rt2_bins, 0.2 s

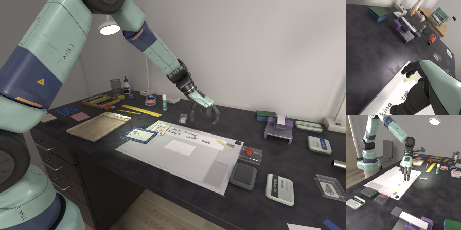R 619 -189 76, 0 0 -100, 27 -96 0, 77, tips 15 1 125, 24 92 125, 6 93 125, -10 40 66, -21 39 59. Camera -19 -422 404, 78 47 -41, 51 -86 -2

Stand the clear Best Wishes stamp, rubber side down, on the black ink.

0 148 162 128 128 128 134 49 128 128 128 128 128 128 128 128 128 128 128 128 128 128 128
